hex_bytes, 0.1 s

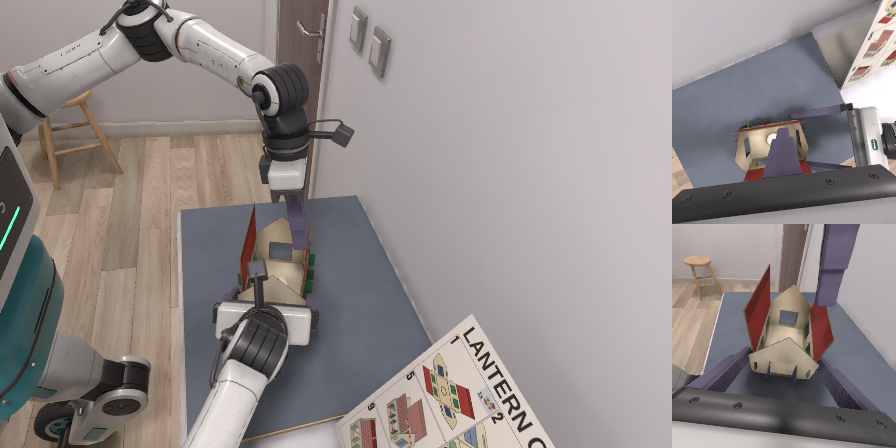R -37 598 450, 0 63 77, 100 0 0, 121. L 3 497 499, 18 98 -12, -2 -12 -99, 0. Camera 679, 9 67 74, 99 -13 0

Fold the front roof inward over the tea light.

8008008008008008001A086B79D84887687780DFFF
